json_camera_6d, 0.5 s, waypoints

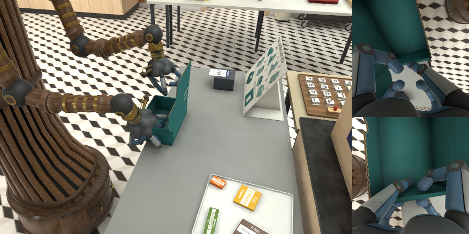R -93 84 1250, 35 45 82, 50 65 -57, 14, tips 0 0 178, 34 0 132, 0 34 132, -34 0 132. L -49 -117 1367, 17 83 53, -98 20 -1, 15, tips 0 0 178, 34 0 132, 0 -35 132, -34 0 132. Base. Camera 841, 0 -80 -60
{"right": {"position": [-0.093, 0.084, 1.250], "rotation": [0.791, -0.612, 0.000, 0.502, 0.649, -0.571], "gripper": 0.014, "thumb": [0.000, 0.000, 0.178], "index": [0.034, 0.000, 0.132], "middle": [0.000, 0.034, 0.132], "ring": [-0.034, 0.000, 0.132]}, "left": {"position": [-0.049, -0.117, 1.367], "rotation": [0.114, 0.513, -0.851, -0.979, 0.202, -0.009], "gripper": 0.015, "thumb": [0.000, 0.000, 0.178], "index": [0.034, 0.000, 0.132], "middle": [0.000, -0.035, 0.132], "ring": [-0.034, 0.000, 0.132]}, "base": [0.000, 0.000, 0.000]}

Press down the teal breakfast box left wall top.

{"right": {"position": [-0.096, 0.090, 1.257], "rotation": [0.791, -0.612, 0.004, 0.506, 0.652, -0.565], "gripper": 0.026, "thumb": [0.000, -0.011, 0.184], "index": [0.034, 0.000, 0.132], "middle": [0.000, 0.034, 0.132], "ring": [-0.034, 0.000, 0.132]}, "left": {"position": [-0.048, -0.100, 1.382], "rotation": [0.138, 0.501, -0.855, -0.979, 0.201, -0.040], "gripper": 0.015, "thumb": [0.000, 0.000, 0.178], "index": [0.034, 0.000, 0.132], "middle": [0.000, -0.034, 0.132], "ring": [-0.034, 0.000, 0.132]}, "base": [0.000, 0.000, 0.000]}
